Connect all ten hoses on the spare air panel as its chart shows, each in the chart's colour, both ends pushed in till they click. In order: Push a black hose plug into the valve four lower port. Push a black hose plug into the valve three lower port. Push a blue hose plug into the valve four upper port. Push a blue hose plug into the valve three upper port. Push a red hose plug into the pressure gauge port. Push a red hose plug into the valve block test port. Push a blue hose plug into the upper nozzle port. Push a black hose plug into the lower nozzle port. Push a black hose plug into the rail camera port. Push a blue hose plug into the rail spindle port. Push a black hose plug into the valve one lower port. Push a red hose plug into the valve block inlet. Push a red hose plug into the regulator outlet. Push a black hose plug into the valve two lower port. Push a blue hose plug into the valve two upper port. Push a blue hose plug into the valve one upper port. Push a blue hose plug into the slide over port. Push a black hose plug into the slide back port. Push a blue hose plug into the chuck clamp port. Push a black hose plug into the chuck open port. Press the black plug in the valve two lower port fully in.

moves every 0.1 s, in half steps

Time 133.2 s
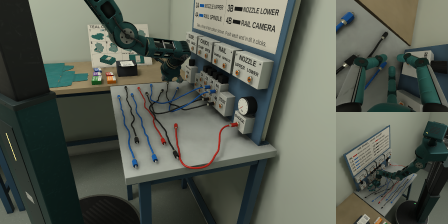C527 R506597531519564574592462510028t500478653i519511652m480511653e455533461

Re500486500
hold
R501500502
hold
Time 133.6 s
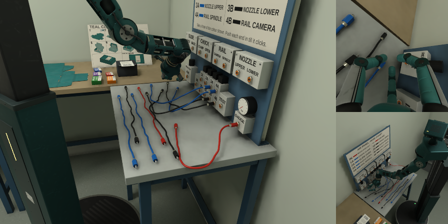C527 R506595531519564574592462510028t500478653i519511652m480511653e455531461

hold
R495494474m501500500
R491490444500500497500
R485488416500500490500
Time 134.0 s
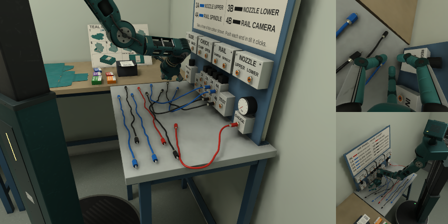C527 R505594526519564574592461510027t500478653i519511652m481511653e452534458

R484488402499500486500
R482488396501500484500
R481490394502500483500
R482494393507498482500
